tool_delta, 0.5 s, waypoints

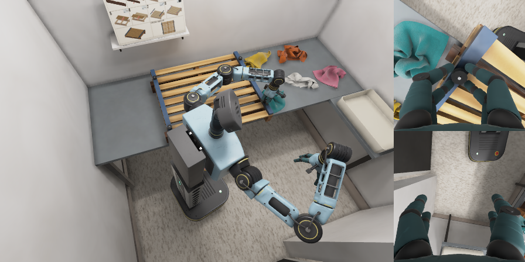R 547 930 294, 0 100 0, -52 0 85, 112, tips 19 -66 131, 19 66 131, -19 66 131, -19 -66 131. L 479 1090 817, 0 100 0, -63 0 -77, 18, tips 19 17 131, 19 -17 131, -19 -18 131, -19 17 131. Base. Camera 1245, 2 88 47, 100 -2 0

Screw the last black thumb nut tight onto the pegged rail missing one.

R500500500500500500500i500500500 L500500501499500356499t500500500i500500500m500500500r500500500
